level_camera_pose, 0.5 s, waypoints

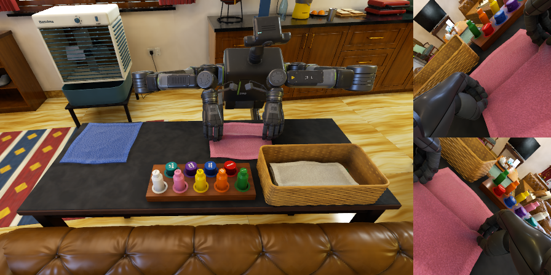R 31 555 680, 0 100 -1, 18 -1 -98, 0, tips 16 46 121, 21 61 126, 4 58 125, -13 54 122, -28 56 109. L 229 555 682, -1 100 -1, 16 1 99, 0, tips 17 -46 121, 21 -60 126, 4 -58 124, -13 -54 122, -27 -56 110. Base. Camera 572, -1 64 77, 100 2 0
R508639420500600499518499402000t500500500i500500500m500500500r500500500l500500500 L557639420499600499516501599000t500500500i500500500m500500500r500500500l500500500 B500500500

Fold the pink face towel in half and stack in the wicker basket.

R507639420500600500518500402000t503523488i499479492m501491497r500499500l500499500 L557639421500600500516500599000t502476487i498522491m501509497r500501500l500502500
